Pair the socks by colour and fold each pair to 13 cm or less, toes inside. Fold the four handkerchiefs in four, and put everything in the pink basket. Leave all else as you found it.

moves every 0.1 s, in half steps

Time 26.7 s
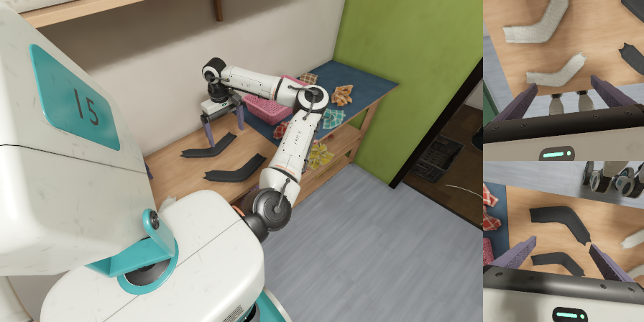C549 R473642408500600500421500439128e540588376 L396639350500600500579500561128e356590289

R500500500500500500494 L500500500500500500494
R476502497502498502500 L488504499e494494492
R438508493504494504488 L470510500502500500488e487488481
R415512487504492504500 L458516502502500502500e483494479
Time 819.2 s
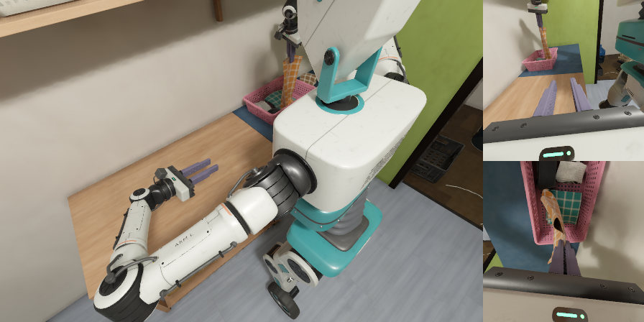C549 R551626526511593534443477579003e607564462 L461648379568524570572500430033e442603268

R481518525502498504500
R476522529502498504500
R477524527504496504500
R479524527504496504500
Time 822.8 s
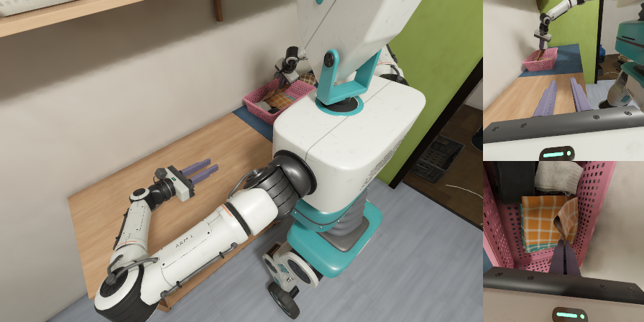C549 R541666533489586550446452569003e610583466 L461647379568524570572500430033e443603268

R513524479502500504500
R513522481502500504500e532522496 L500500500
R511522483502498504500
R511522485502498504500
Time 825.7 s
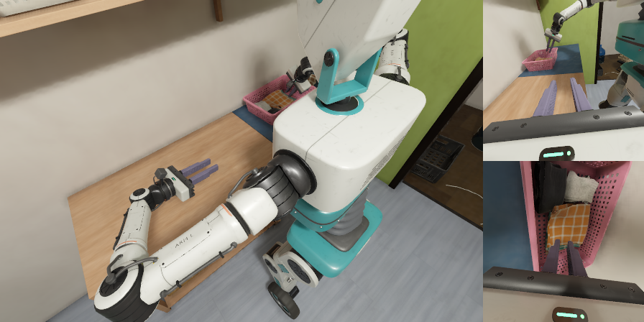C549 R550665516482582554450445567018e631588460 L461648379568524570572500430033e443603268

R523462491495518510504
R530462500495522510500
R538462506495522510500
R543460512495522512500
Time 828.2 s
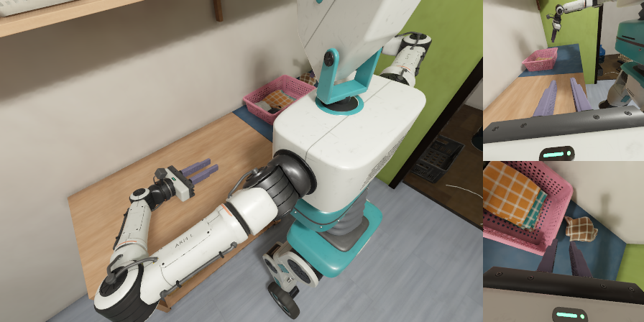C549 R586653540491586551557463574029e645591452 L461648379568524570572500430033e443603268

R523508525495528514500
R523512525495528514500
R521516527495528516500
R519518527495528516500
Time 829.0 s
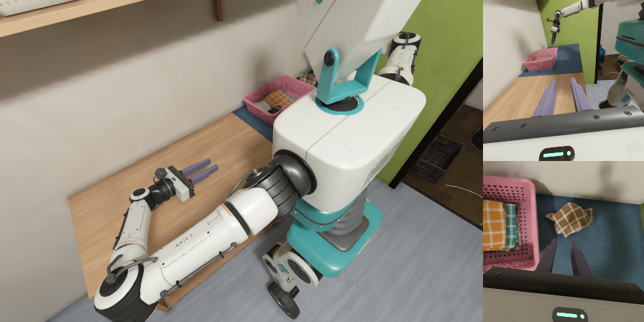C549 R595661551492588547589485543032e639591456 L461648379568524570572500430033e443603268

R515530525495528514500
R513530525495528516500
R511532525495528516500
R509532523495526514500
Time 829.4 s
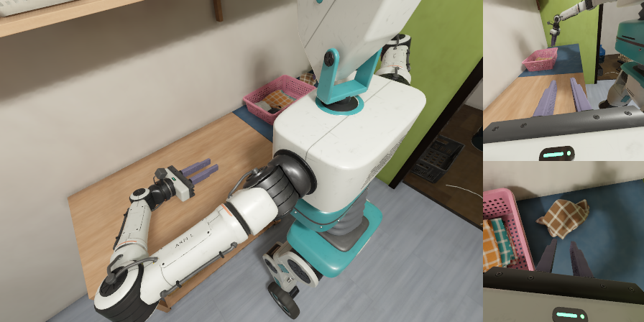C549 R597667556492589545597496526032e634593459 L461648379568524570572500430033e443603268

R505520514498516508500
hold
Re498480500
hold
R500502502
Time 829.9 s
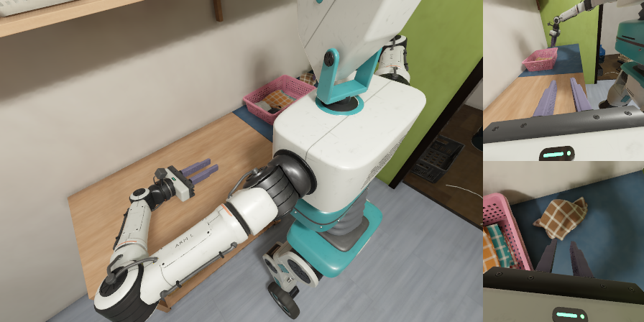C549 R598670558492589545598500519032e632593460 L461648379568524570572500430033e443603268

R497518510502492500500
R495532520504482502500
R495538524506478502500
R495536524508478502500
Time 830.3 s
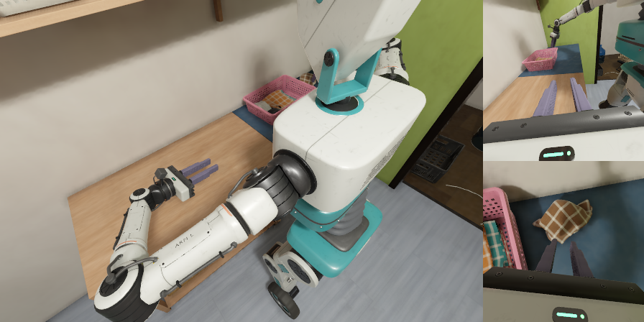C549 R597676561486588546596500529032e628597461 L461648379568524570572500430033e443603268

R495532520508480502500
R495528518506480502500
R495526516
R493526514
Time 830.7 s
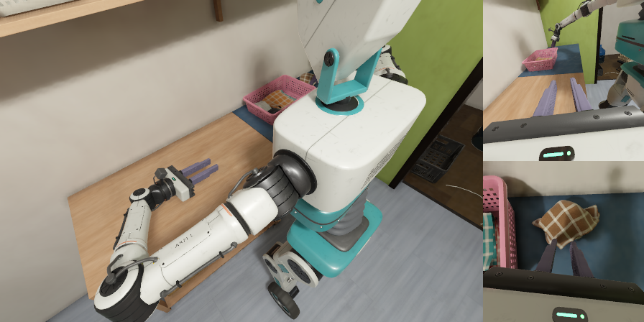C549 R596682565478586547591500541032e623603463 L461648379568524570572500430033e443603268

R493522514
R495520514
R495520514
R495520512500498498500
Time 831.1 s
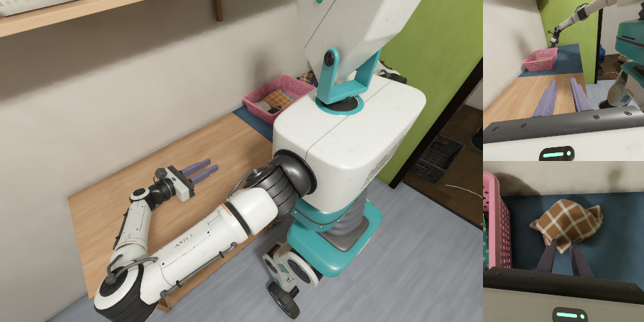C549 R595687568478586547591500541032e613608465 L461648379568524570572500430033e443603268

R495516510500498498497
R496514502500500500500e428530500
R498510498
R498506498500500500496
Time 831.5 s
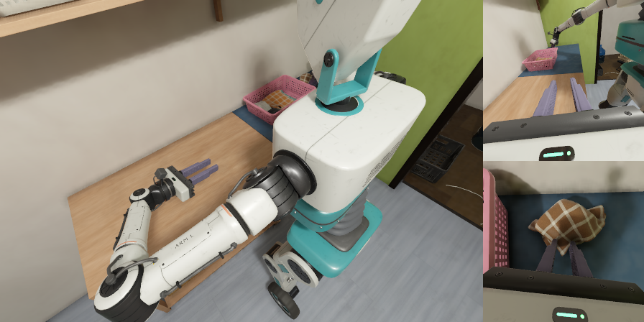C549 R594689569478586547591500542029e601614465 L461648379568524570572500430033e443603268

hold
R502506500500500498503
hold
hold
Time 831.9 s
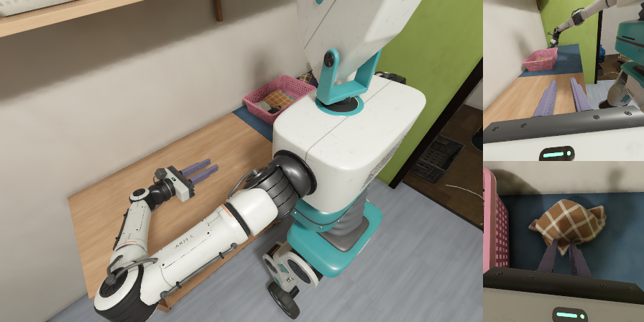C549 R593689569478585547591500542028e599614465 L461648379568524570572500430033e443603268

hold
R500506500498500500490e512496501
R500506500498500498490e528492500
R500506500500500498490e530492500
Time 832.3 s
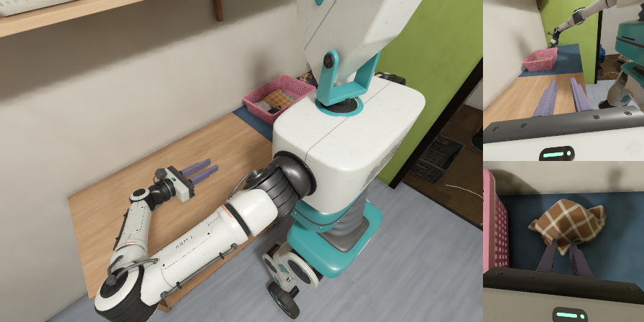C549 R593689569478586547591501542022e602613465 L461648379568524570572500430033e443603268

Re516496499
R504506500500500498497
hold
hold
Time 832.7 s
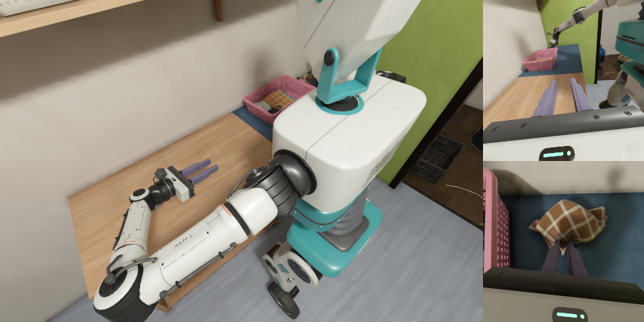C549 R593689569478586547591500542019e604612465 L461648379568524570572500430033e442603268

hold
R506504502500502498492
hold
hold
hold
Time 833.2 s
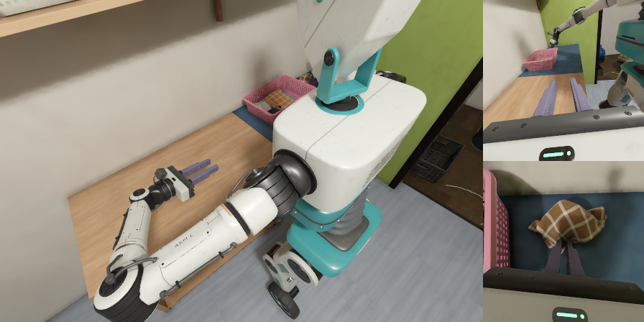C549 R593689569478586547591500542011e604612465 L461648379568524570572500430033e443603268

R504504500500500498494
R504504500500500500494
hold
hold
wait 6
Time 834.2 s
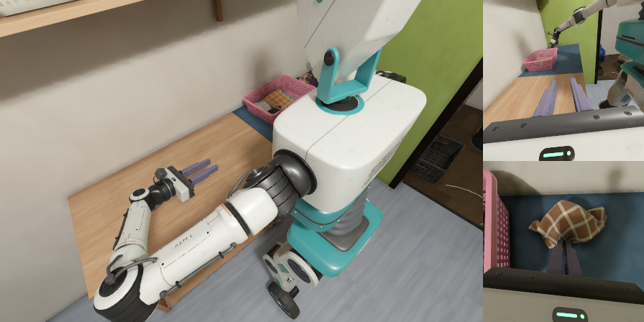C549 R593689569477585547591501542007e604612465 L461648379568524570572500430033e443603268

R506494502e522490499
R508484498e554478499
R508474494e564472495
R506466492
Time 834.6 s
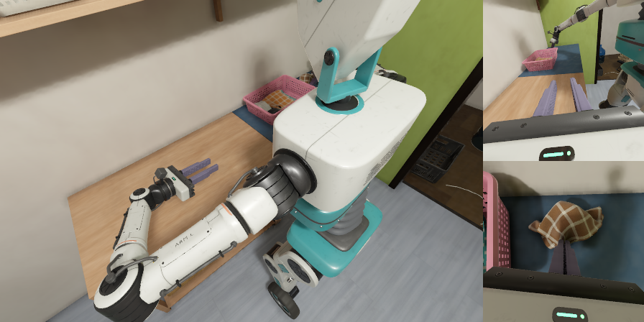C549 R594686569478586547591500542003e613609465 L461647379568524570572500430033e443603268

R507464488496502498500
R509460486494504498500
R509456486492506498500
R513452485492506496500
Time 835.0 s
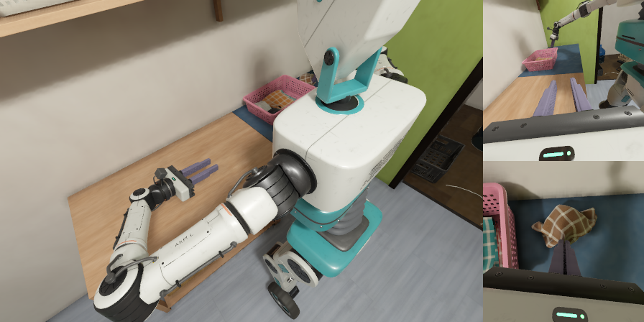C549 R596679566480587545592500540003e621602464 L461648379568524570572500430033e442603268

R513448481492506496500
R515444479492506498500
R517438479492506498500
R517440479492504498500
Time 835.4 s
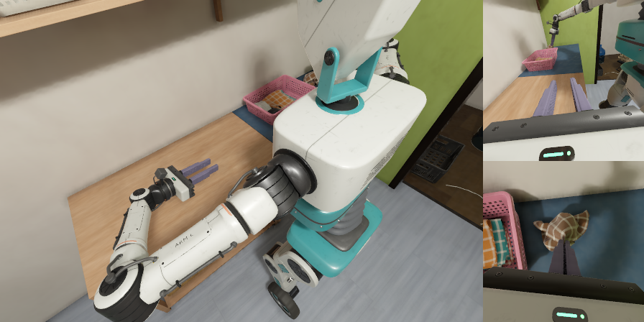C549 R599665562485590540594500535003e627595462 L461648379568524570572500430033e442603268

R509462484
hold
hold
hold
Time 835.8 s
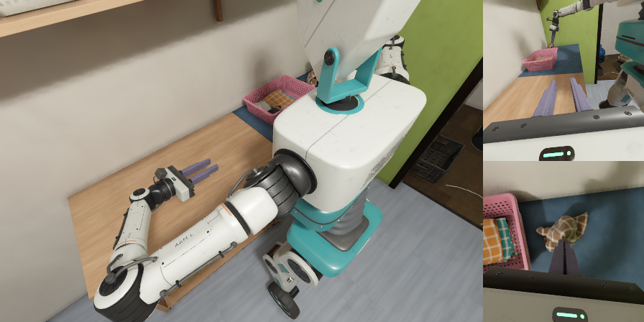C549 R601660560486591538594500534003e629593461 L461648379568524570572500430033e442603268

R500500500500502500500
hold
hold
hold
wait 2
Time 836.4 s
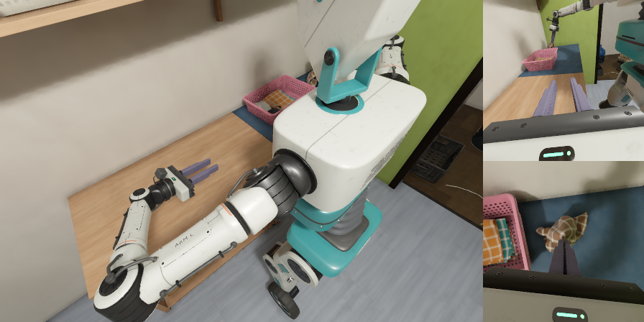C549 R601660560486591538594500533003e629593461 L461648379568524570572500430033e442603268

R517462491498500502500
R531424480496500504500
R536410472494500504500
R534418470494500504500
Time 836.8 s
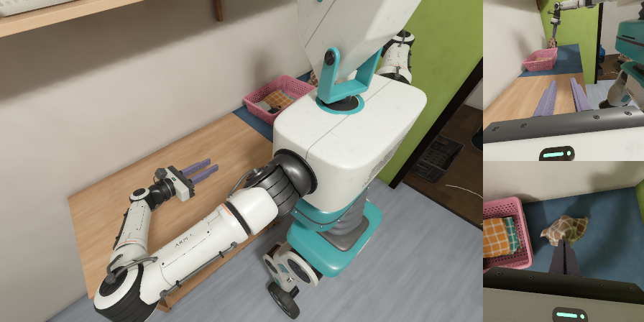C549 R607644555484592536594503533003e634590459 L461647379568524570572500430033e442603268

R532426472494500504500
R530430470494500504500
R528438469494500504500
R528444469494502504500
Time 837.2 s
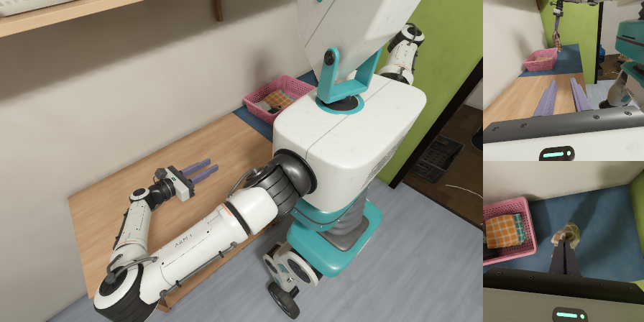C549 R614630549481593532594507533003e638587456 L461648379568524570572500430033e442603268

R526452467494502504500
R524456463496502502500
R524460461496502500500
R522462459496502500500
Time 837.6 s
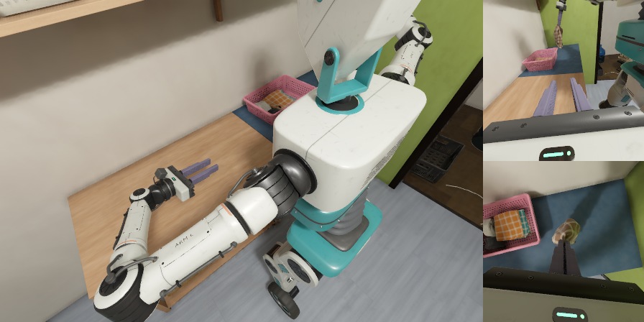C549 R619620540481594529595510531003e643586453 L461648379568524570572500430033e442603268

R520464459496504502500
R518466459496504502500
R516470459496502502500
R512474461496502502500
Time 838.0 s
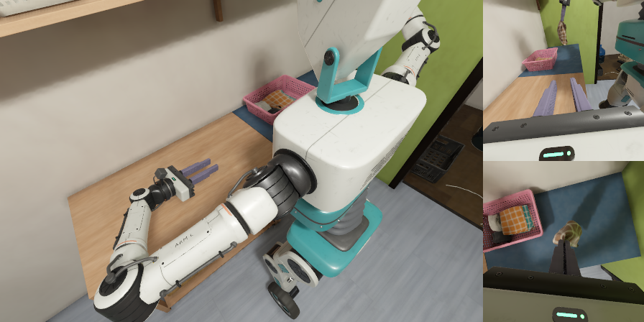C549 R623613531480594528595512529003e648587449 L461648379568524570572500430033e442603268

R508480464496502500500
R506484466496502502500
R498486464494502506500
R490490461491502510500
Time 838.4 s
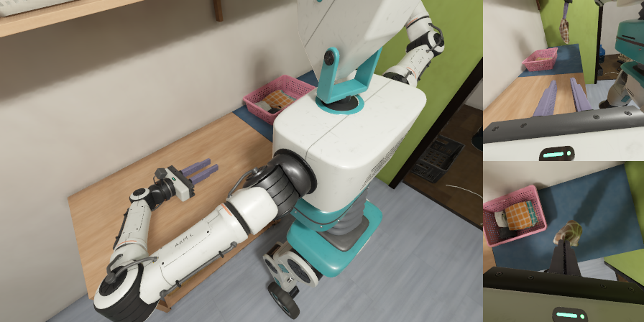C549 R623609523478594525595515526003e651588446 L461648379568524570572500430033e442603268

R480492457491502510500
R471494452491502512500
R463496448491500512500
R457496446491500512500
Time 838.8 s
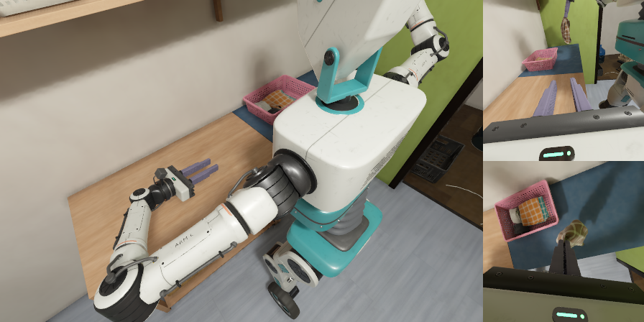C549 R617608514471594520594523524003e654591443 L461648379568524570572500430033e442603268

R453494443491502512500
R449494443491502512500
R447494445491502512500e506514492
R450494453491500512500
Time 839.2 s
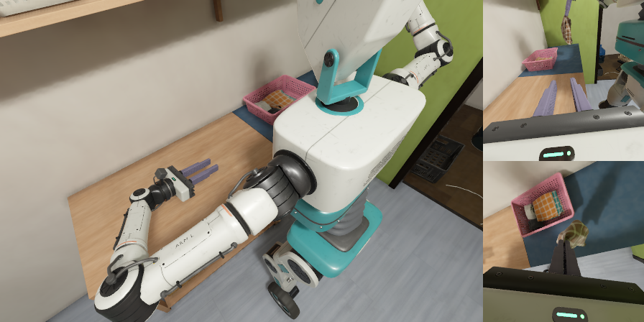C549 R605607500463592515592533521003e657593440 L461648379568524570572500430033e443603268

R469494472494500508500
hold
hold
hold
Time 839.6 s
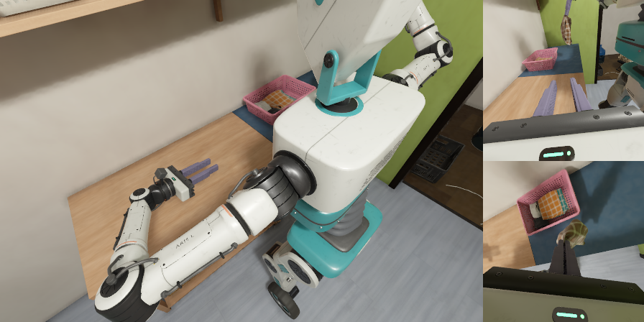C549 R603606498461591513591536520003e657594440 L461647379568524570572500430033e443604268

hold
hold
R500500500
R494498496
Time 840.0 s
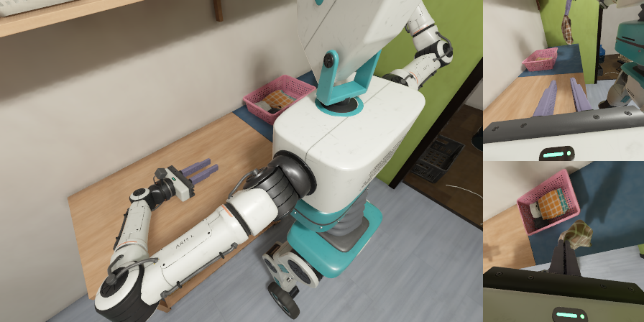C549 R603606498461591513591536520003e657594440 L461648379568524570572500430033e443604268

R473494479498500498500
R452490459496500498500
R443486451494500498500
R441484451494500498500
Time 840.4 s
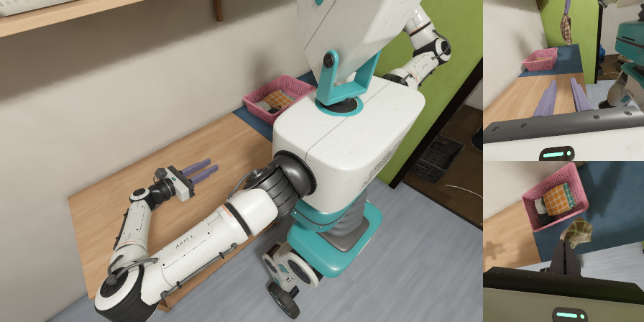C549 R592604490463592510592535519003e655593442 L461648379568524570572500430033e443604268

R439482449494498498500
R437482448492498498500
R435480448492500498500
R435482448494500498500
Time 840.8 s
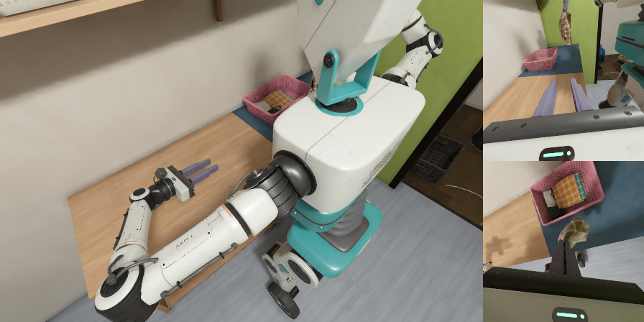C549 R578600478465594506593533518003e650589447 L461648379568524570572500430033e443604268

R437484448494500498500
R437484448494500498500
R439488451494500498500e467472522
R439490451494498500500e467472518
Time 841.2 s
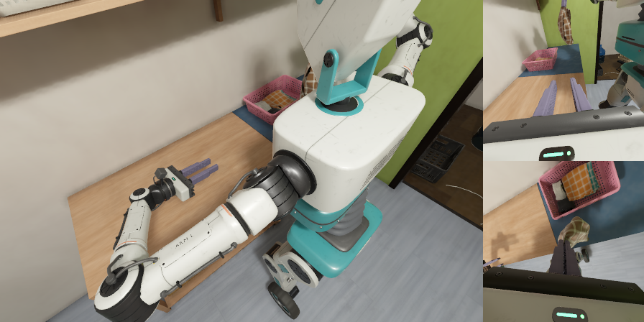C549 R564597467468595502593532516003e642583453 L461647379568524570572500430033e443603268

R441492449494498500500
R439494449496500498500
R437494448498500498500
R437494448498500498500
